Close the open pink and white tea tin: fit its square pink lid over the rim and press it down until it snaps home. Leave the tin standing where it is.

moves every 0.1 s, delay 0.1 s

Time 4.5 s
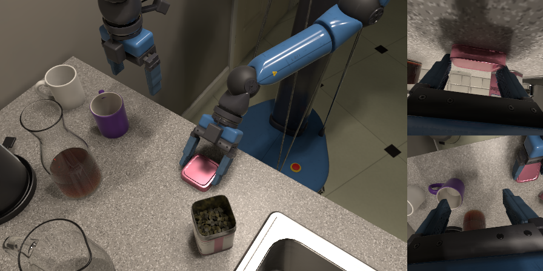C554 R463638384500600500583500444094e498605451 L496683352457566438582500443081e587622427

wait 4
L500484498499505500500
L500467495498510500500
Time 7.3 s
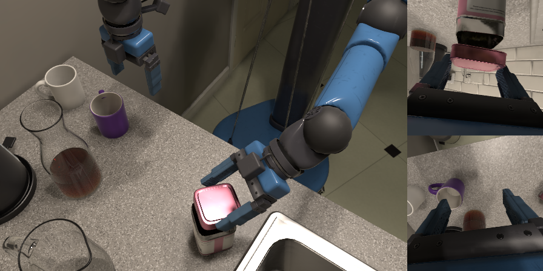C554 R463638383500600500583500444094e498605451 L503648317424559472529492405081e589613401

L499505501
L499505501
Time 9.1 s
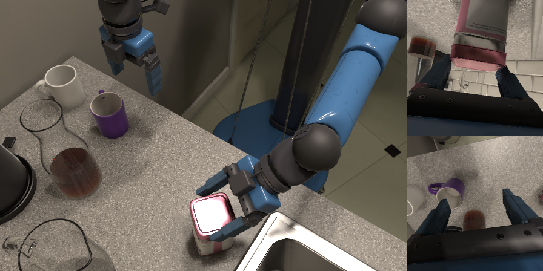C554 R463638383500600500583500444094e498605451 L501656315428566479529501404081e585608395

L501504502
hold
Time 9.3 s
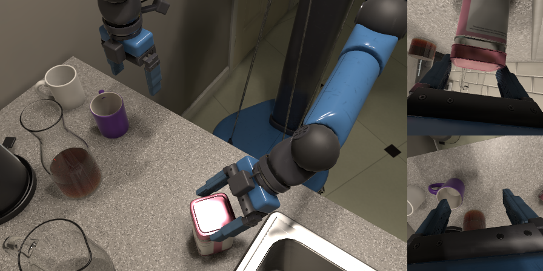C554 R463638384500600500583500444094e498605451 L501657315428566478529501404081e585608396

hold
hold
L500501500
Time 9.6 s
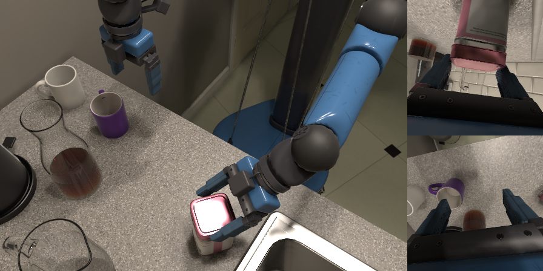C554 R463638383500600500583500444094e498605451 L501657315428566478529501404081e585608396

L500503500
L500504500
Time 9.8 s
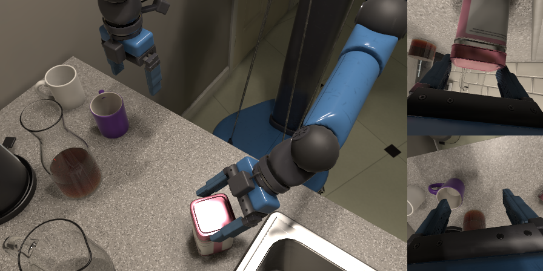C554 R463638383500600500583500444094e498605451 L501658315428566478529500404081e585608395

L501505500
L501507501
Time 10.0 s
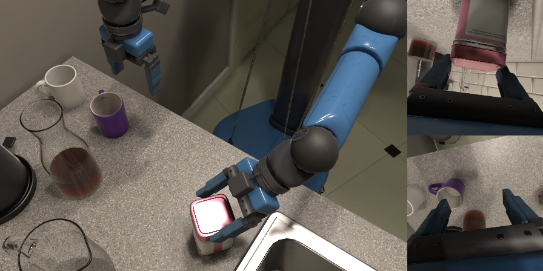C554 R463638384500600500583500444094e498604451 L501658315427565478529500404081e585608395

L501509501
L501511501
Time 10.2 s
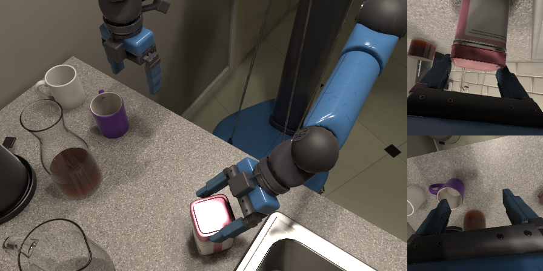C554 R463638384500600500583500444094e498604451 L501658315427565478529500404081e585608395

L501513500
L500515501
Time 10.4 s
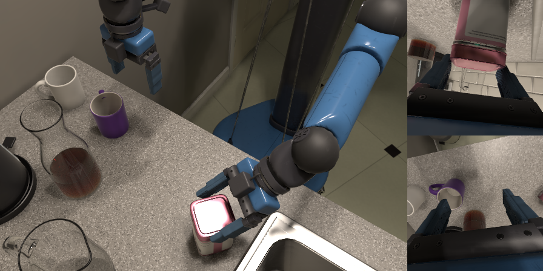C554 R464637384500600500583500444094e498604451 L501658315427565478529500404081e585607395

L499501498500500500500
L500501499501500499500
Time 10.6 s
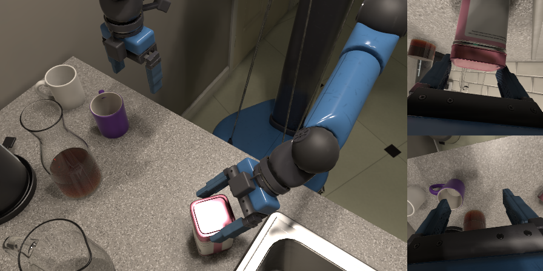C554 R464637384500600500583500444094e498605451 L501658316427564478529500404081e585608395

hold
hold
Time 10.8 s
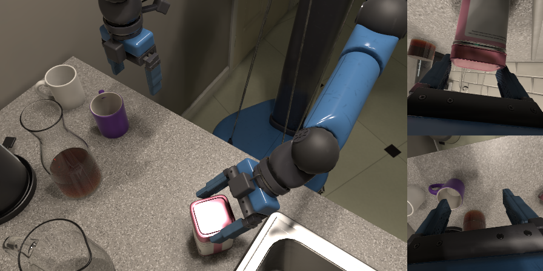C554 R463638383500600500583500444094e498605451 L501658315427565478529501404081e585608395

hold
hold
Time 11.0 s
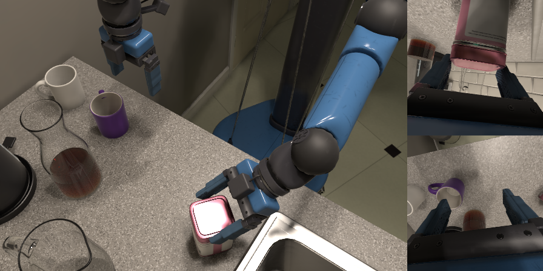C554 R463638383500600500583500444094e498605451 L501658315427565478529500404081e585608395

L501502502501500499513
L501502502501500498500
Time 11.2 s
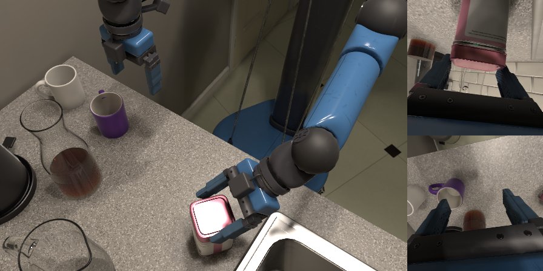C554 R463638384500600500583500444094e498605451 L501658315427565478529500404081e585608395

hold
hold
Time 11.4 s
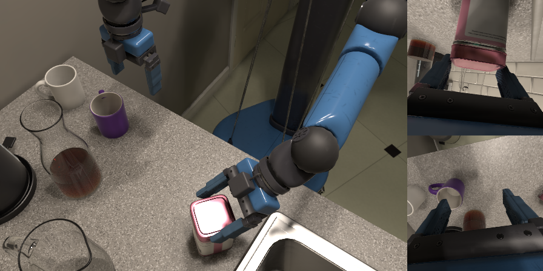C554 R463638384500600500583500444094e498605451 L501658315428565478529500404081e585608396

hold
hold
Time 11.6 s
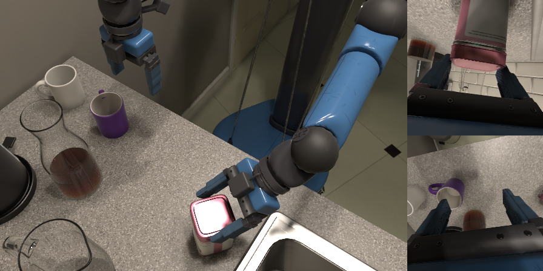C554 R463638384500600500583500444094e498605451 L501659316428566478529500404090e585608396

hold
hold
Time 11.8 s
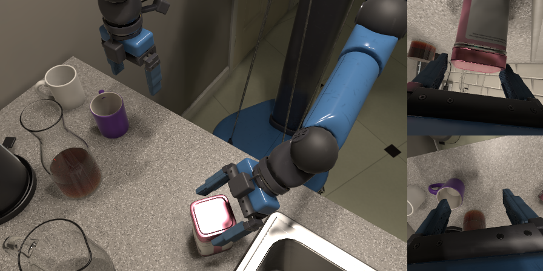C554 R463638384500600500583500444094e498605451 L501659316428566478529500404094e585608396

L501497500
L506487502
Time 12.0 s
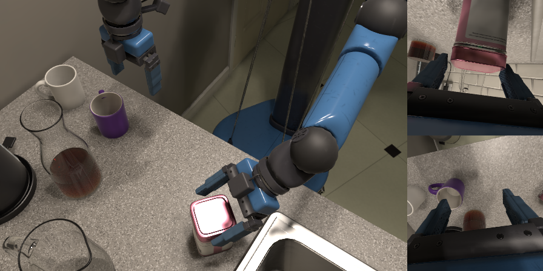C554 R463638383500600500583500444094e498605451 L501658315428566478529501404094e585608396

L513476504
L521470506
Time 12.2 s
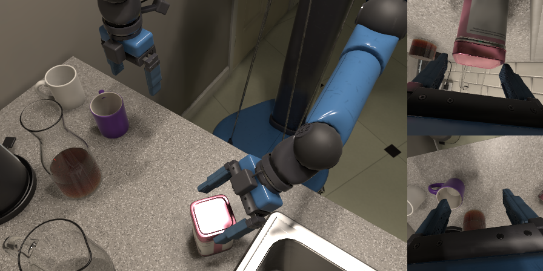C554 R463638383500600500583500444094e498605451 L504653316428566478529500404094e587610398

L527470508
L529474509
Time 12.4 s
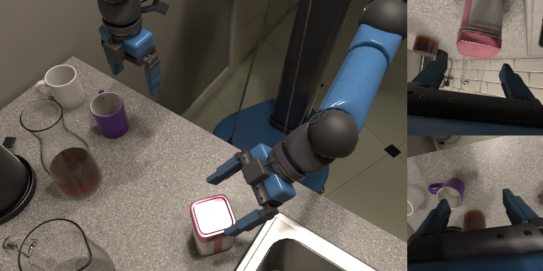C554 R463638383500600500583500444094e498605451 L510647318428566478529500404094e591613401

L528478508
L526482507
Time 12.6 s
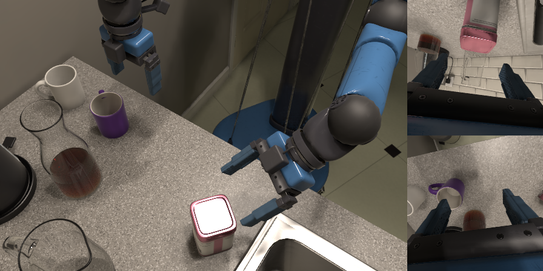C554 R463638384500600500583500444094e498605451 L516642320428566478530500404094e594615403

L523484506
L514490505500501500500
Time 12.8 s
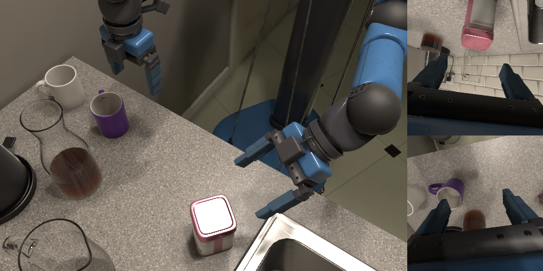C554 R463638384500600500583500444094e498605451 L521638322428566478530500404094e597617405

L505496502
hold
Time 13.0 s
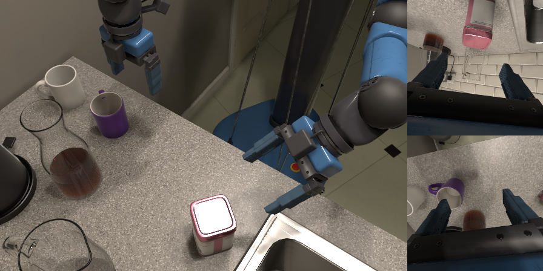C554 R463638384500600500583500444094e498605451 L523637322428566478529500404094e597617405

hold
hold
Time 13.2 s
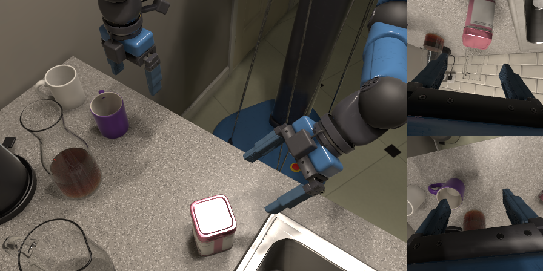C554 R463638384500600500583500444094e498605451 L523637322428566479529500404094e597617405

hold
hold
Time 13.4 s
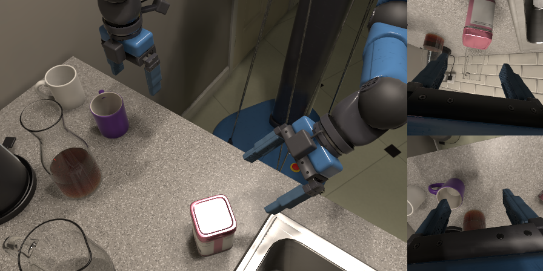C554 R463638383500600500583500444094e498605451 L523637322428566479529500404094e597617405

hold
hold
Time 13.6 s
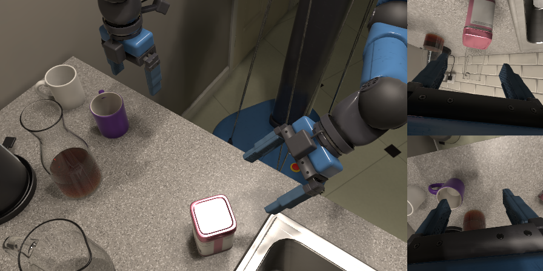C554 R463638383500600500583500444094e498605451 L523637322428566479529500404094e597617405

hold
hold
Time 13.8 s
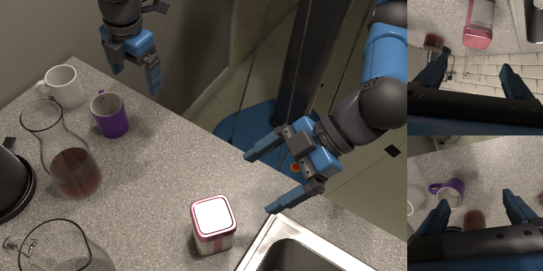C554 R463638384500600500583500444094e498605451 L523637322428566479529500404094e597617405

done
